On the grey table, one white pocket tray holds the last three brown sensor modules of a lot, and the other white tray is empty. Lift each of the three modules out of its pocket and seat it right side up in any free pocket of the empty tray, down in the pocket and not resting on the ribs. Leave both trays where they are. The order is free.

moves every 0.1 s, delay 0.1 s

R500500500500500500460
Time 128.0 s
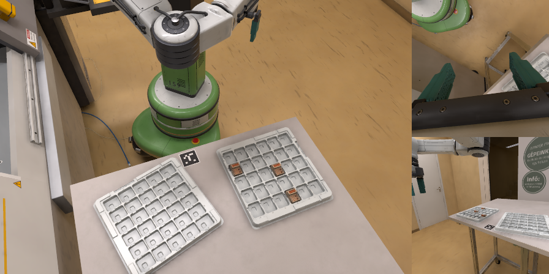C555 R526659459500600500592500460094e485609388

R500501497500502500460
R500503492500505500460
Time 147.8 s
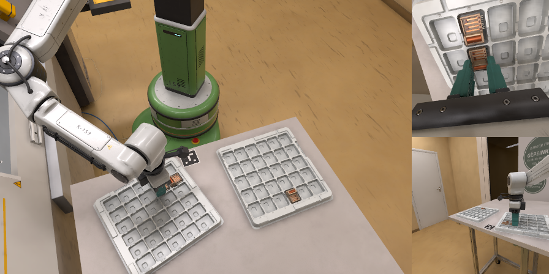C555 R467710350500600500557500418025e395626382

hold
hold
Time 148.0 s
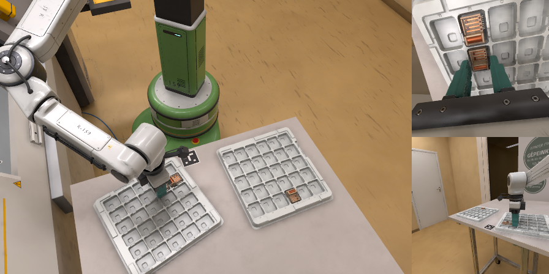C555 R467711350500600500557500418038e395626382

hold
R500496500
R500491500
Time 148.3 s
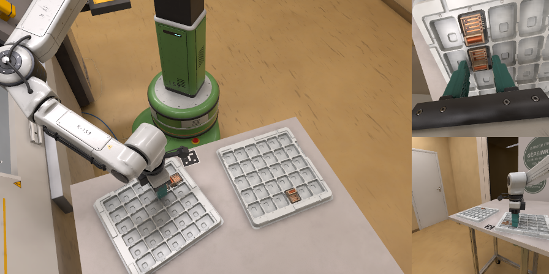C555 R467711350500600500557500418040e395626382

R503483500500502500500
R509475500501506499500
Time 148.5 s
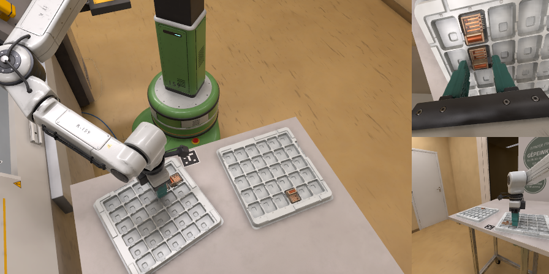C555 R467709350500600500558500418040e394625381

R522472500502512497500
R538475501502519496500
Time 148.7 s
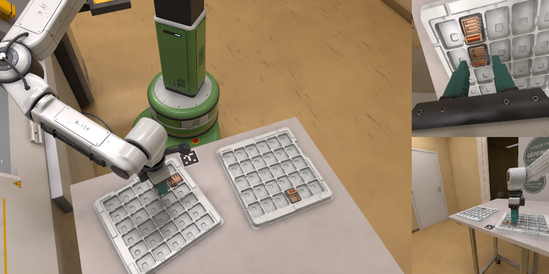C555 R468704350501600500554500416040e395623381

R551482501502525495500
R557490501502528493500
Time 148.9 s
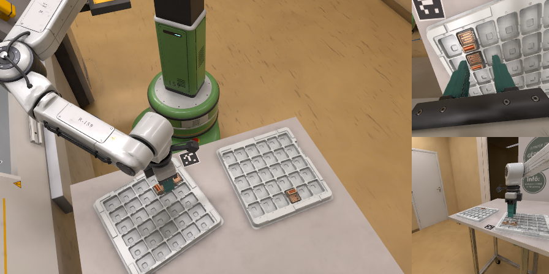C555 R476698350504600501543500410040e399622379

R559496500502530492500
R559499499501531492500
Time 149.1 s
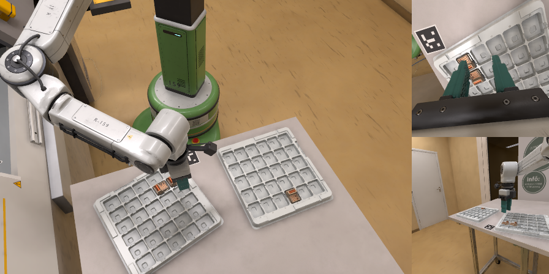C555 R488696350509600502523500403040e406623376

R559500499500532492500
R558500498498533492500e539509498
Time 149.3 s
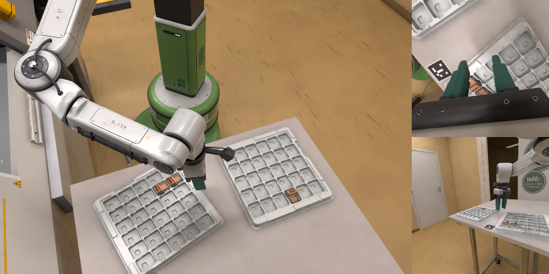C555 R501696350515599500500500400040e414626375

R558499497497533492500e541509500
R558499498496533492500
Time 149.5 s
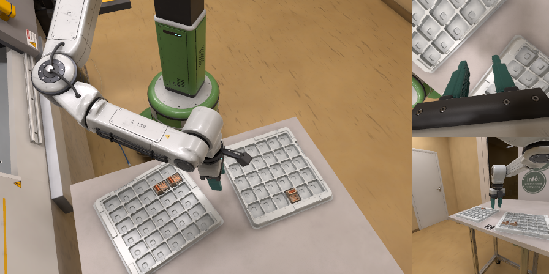C555 R513696349519598496476500403040e423627374

R557499497496532493500
R557499497495532494500
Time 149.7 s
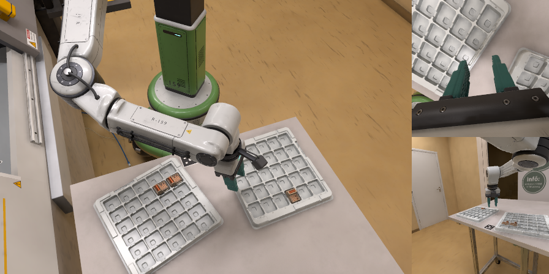C555 R525696348523597488453500411040e432629375

R557499497494531494500
R556500497493529495500
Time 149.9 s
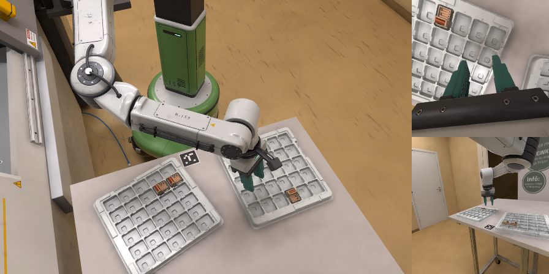C555 R537696348523595480434500425040e444628375

R552504496494526496500
R546508497494523497500
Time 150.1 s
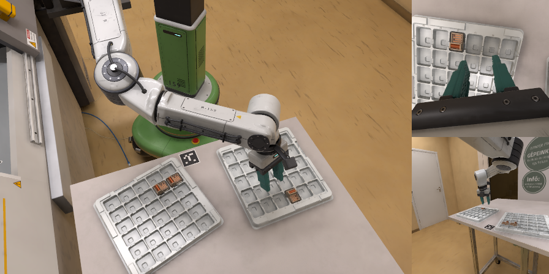C555 R549696347521593471419500441040e456627378

R533511498495517498500
R518511499497509499500
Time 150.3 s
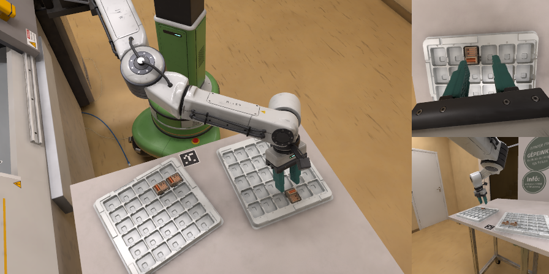C555 R559698346517592465410500456040e470627383

R506509498498504499500
hold
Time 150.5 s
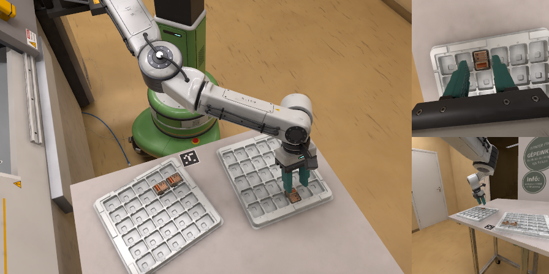C555 R564700346515591462407500463040e476627386

hold
hold
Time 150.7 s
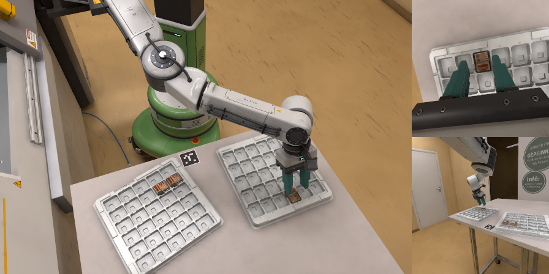C555 R564701346515591461407500464040e477627387

R500504499
R500508499500499500500
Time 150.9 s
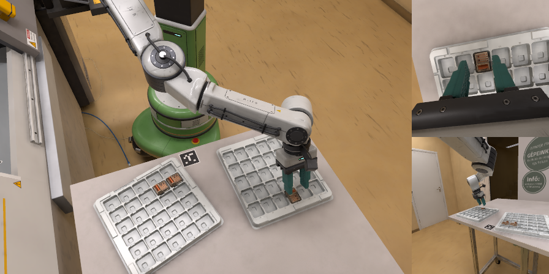C555 R564701346515591461407500464040e477627387

R500512500500498500500
R499514500500498500500
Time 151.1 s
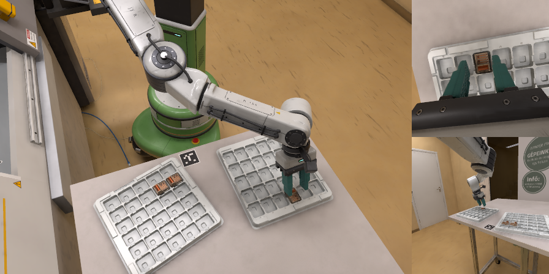C555 R564704346516591461407500463040e477628388

R500513500
R500509500
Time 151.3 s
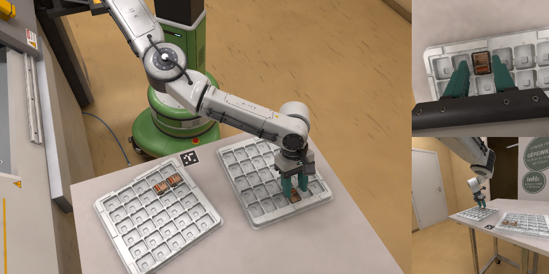C555 R564707346516591461408500462040e478629388

hold
hold
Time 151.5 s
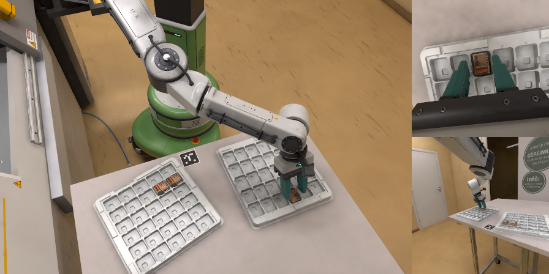C555 R564709346516591461408500462040e478630389

R500500500500500500460
hold
hold
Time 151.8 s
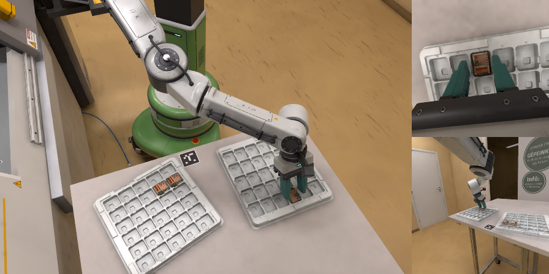C555 R564709346516591461408500462040e478631389

hold
hold
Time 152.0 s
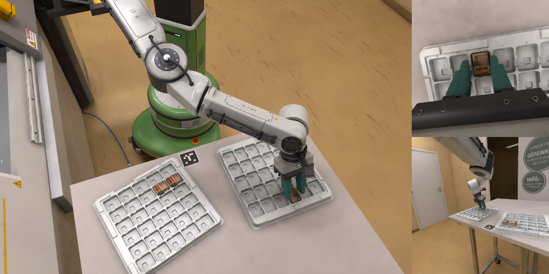C555 R564709346516591461408500462029e478631389

hold
hold
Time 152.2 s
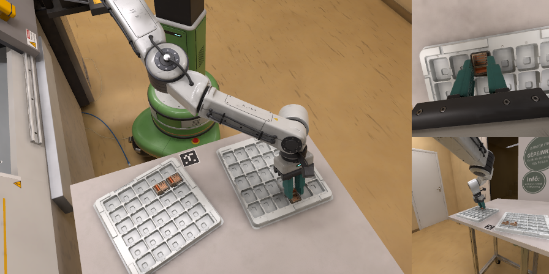C555 R564709346516591461408500462025e478631389

hold
R500494500
R499488500
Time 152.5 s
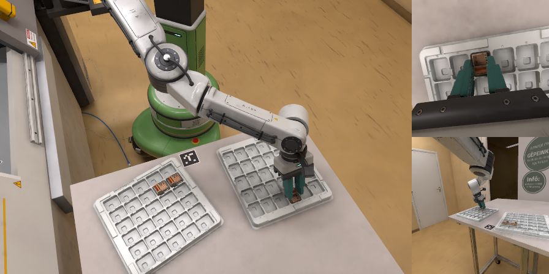C555 R564709346516591461408500462025e478631389

R497480500500498500500
R491476500500496500500
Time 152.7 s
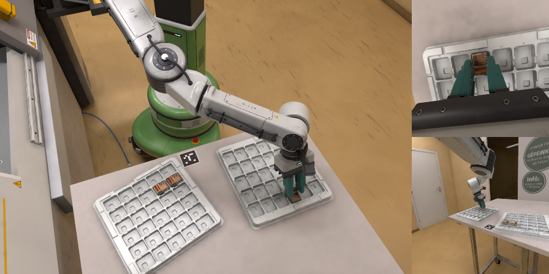C555 R564706346516591461408500461025e477630388

R475476498500490500500
R460481498500483500500
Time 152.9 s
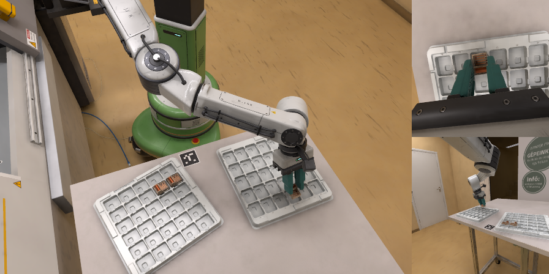C555 R562700346518590462410500457025e474628385

R450488497500477500500
R447495499501474500500
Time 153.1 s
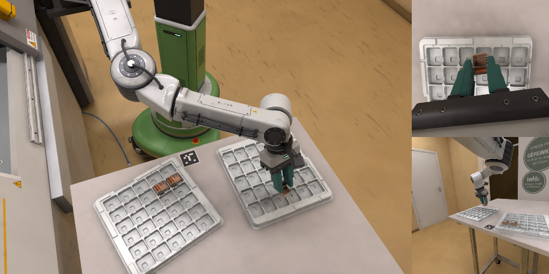C555 R552696345524590464416500445025e461627379

R445499499501473501500
R444500499501472501500
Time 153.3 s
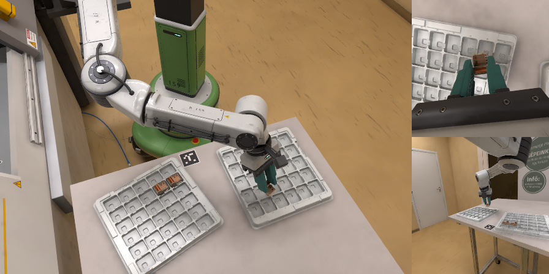C555 R540696345530590470429500430025e446628376

R444500499501471500500
R444500499500470500500
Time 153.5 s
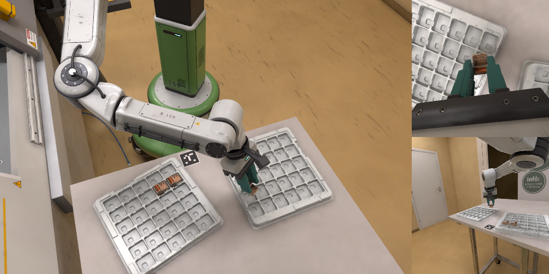C555 R529696345535591476444500417025e432629375

R444500499500469500500
R444500499501469500500e449508514
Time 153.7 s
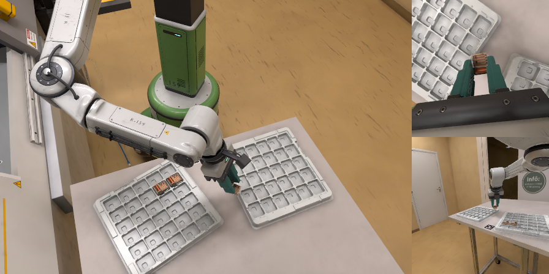C555 R517696345539591484464499407025e418629376

R444500499501470499500
R443501499501470500500
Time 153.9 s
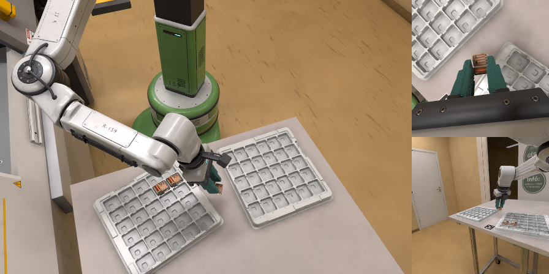C555 R505696345542591494486500401025e407631379

R443500499500470500500
R442501499500471500500
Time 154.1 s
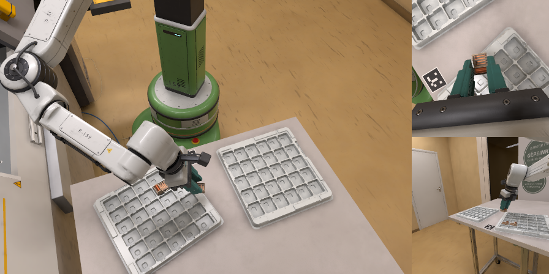C555 R493696345542591503507500400025e398632382

R442502499500473500500
R443504498500475500500
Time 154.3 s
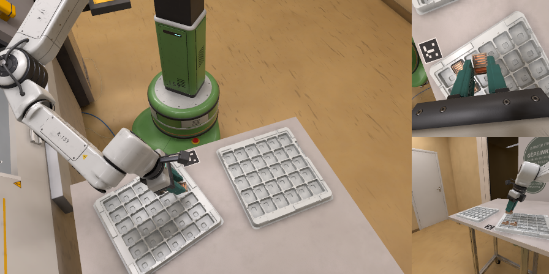C555 R480696345541591511528500404025e392632385

R450509498501478500500
R459513498501482501500
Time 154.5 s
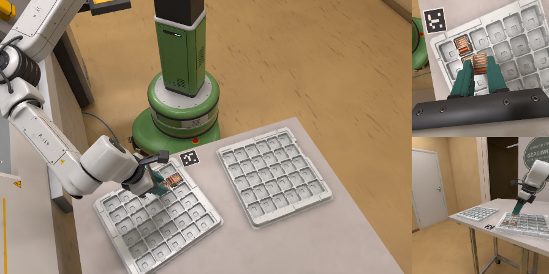C555 R469697345538590518544499410025e386632388

R474515499500488501500
R487513500500494500500
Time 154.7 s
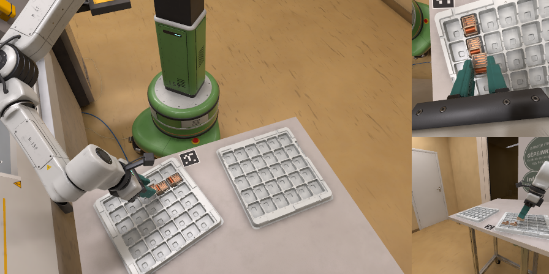C555 R461700344536590523555500416025e384632389

R496508500500498500500
hold
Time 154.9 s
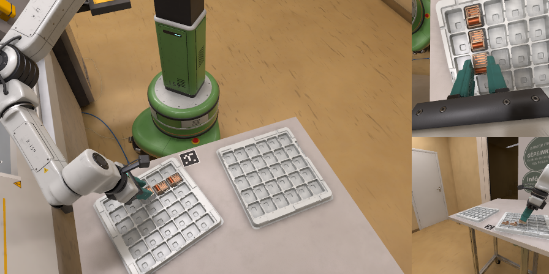C555 R459703344535590525557500418025e384633390

hold
hold
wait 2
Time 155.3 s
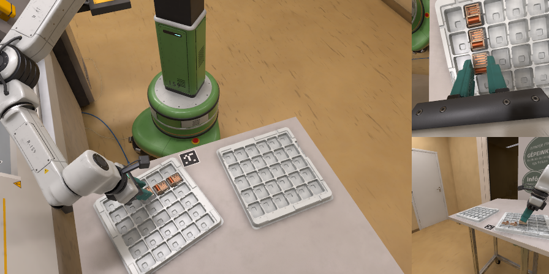C555 R459703344535590524557500418025e384633390

hold
R501499500
hold
R500499500
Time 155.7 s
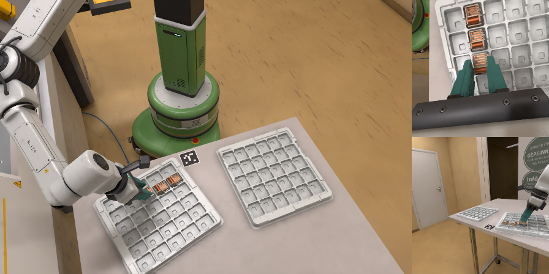C555 R459703344535590524557500418025e384633390

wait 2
R500502501
R500504501
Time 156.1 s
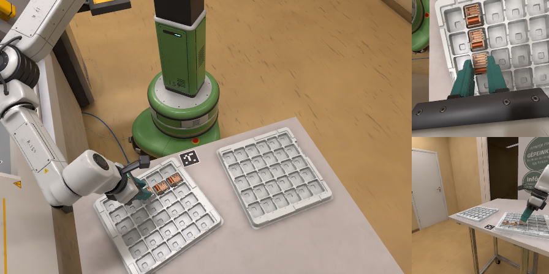C555 R459703344535590524557500418025e384633390

R500506501
R500506500
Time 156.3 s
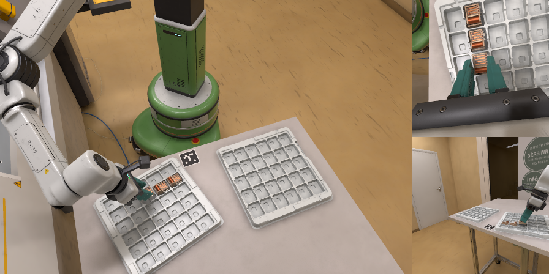C555 R459704344535590524557500418025e385634390

R500505500
R500505500
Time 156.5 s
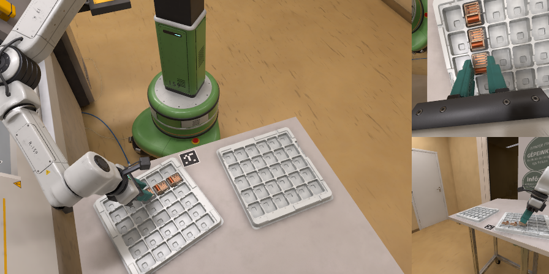C555 R459705344535590524557500418025e385635390

R500505501
R500506501
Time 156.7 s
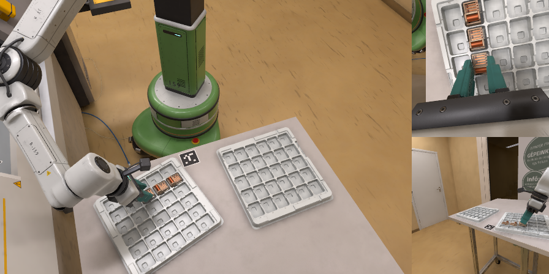C555 R459706344535590524557500418025e385635390

R500506500
R500505500
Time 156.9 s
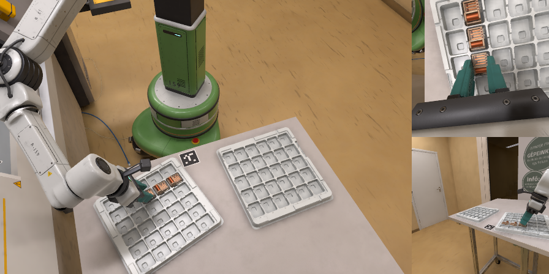C555 R459707345535590524557500418025e385636391

R500503500
hold
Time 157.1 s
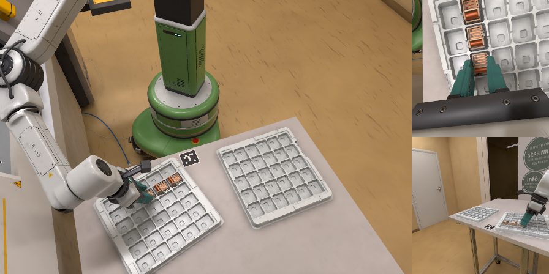C555 R459709344535590525557500418025e386636391

hold
R500500500500500500515
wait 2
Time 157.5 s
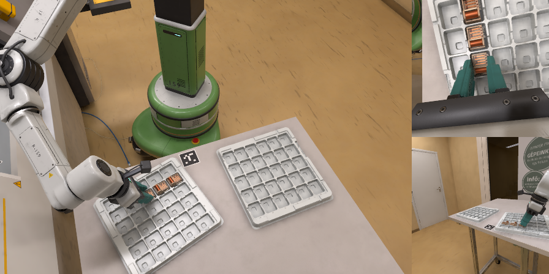C555 R459709344535590524557500418025e386636391

hold
hold
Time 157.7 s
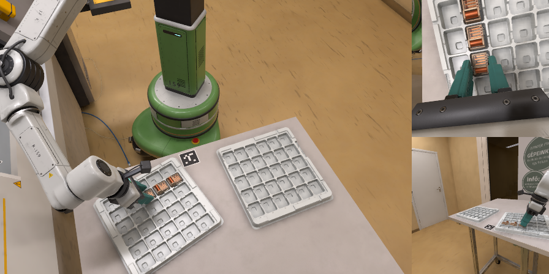C555 R459709344535590524557500418033e386636391

hold
R500497500
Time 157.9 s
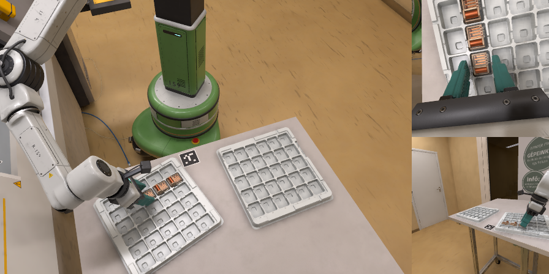C555 R459709344535590524557500418040e386636391

R500493500
R500485501
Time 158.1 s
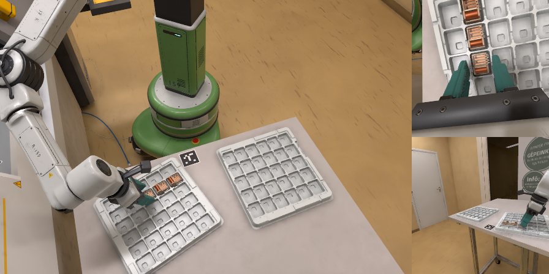C555 R459708344535590524557500418040e386636391

R500477502
R499467504
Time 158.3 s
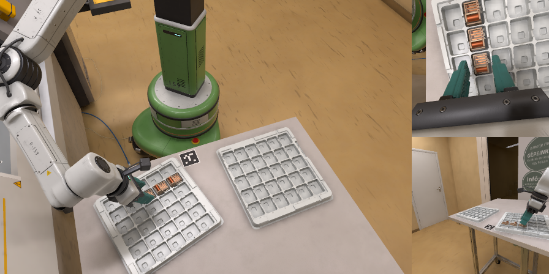C555 R459705345535590524557500418040e385635390

R498459508
R497457512
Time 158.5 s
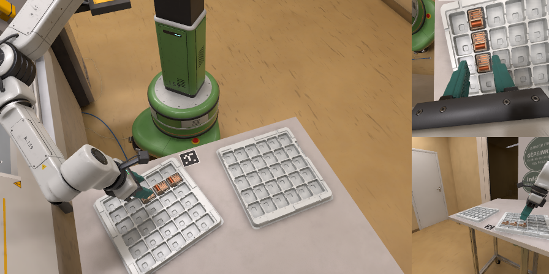C555 R459697346535591524557500418040e383632390

R497463514
R497473513
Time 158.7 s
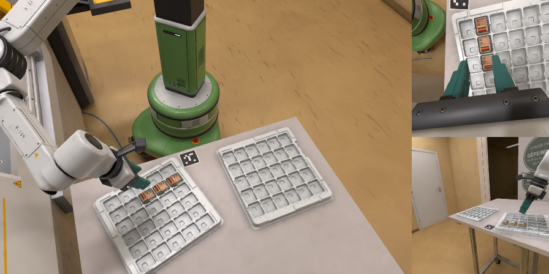C555 R458688348535591524557500418040e379627391

R498482510
R499490506
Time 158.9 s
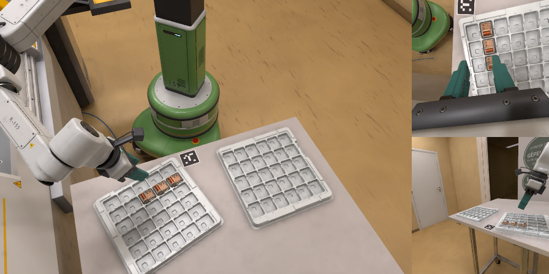C555 R458683351535591524557500418040e376624392

R500496502
hold
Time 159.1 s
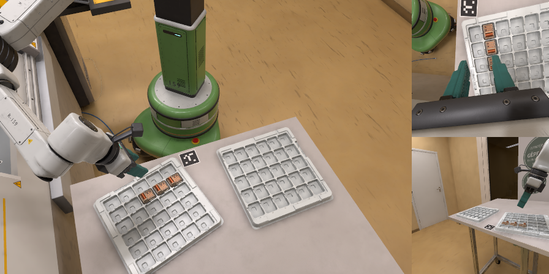C555 R458681352535591524557500418040e375623392

hold
hold
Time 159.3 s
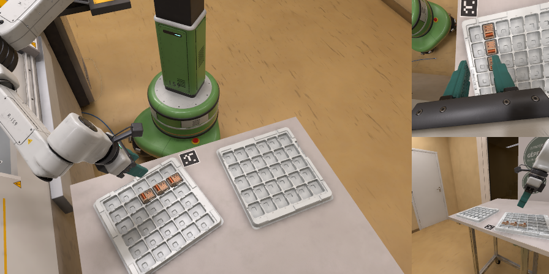C555 R458681352535590524557500418040e375623392

hold
hold
